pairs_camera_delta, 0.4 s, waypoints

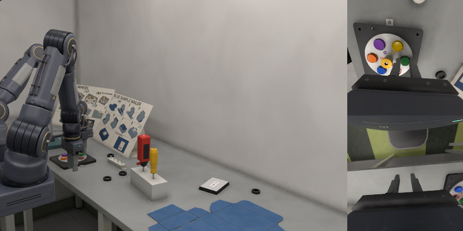R -421 216 1472, -4 97 23, -67 -20 72, 30. L -464 182 1768, -4 97 24, 74 -13 66, 24. Base. Camera 651, 4 -97 -24

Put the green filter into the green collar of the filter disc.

R: position x=+1 y=+0 z=+0 rotation rx=+0.2 ry=+0.0 rz=-0.1 | L: position x=-1 y=+3 z=+1 rotation rx=+0.2 ry=-0.2 rz=-0.2 grip=-6 | base forward=+0 left=+0 turn_left=+0.0
